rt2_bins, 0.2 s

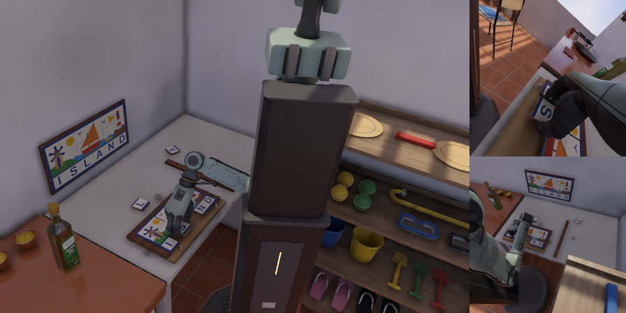R 70 331 50, 0 -1 -100, -88 48 0, 51, tips 19 20 149, 30 90 150, 8 90 150, -14 52 67. Base. Camera -954 224 1145, 81 -6 -59, -1 -100 8

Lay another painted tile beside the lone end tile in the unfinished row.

0 127 127 122 130 128 129 174 128 128 128 128 128 128 128 128 128 128 128 128 128 128 128
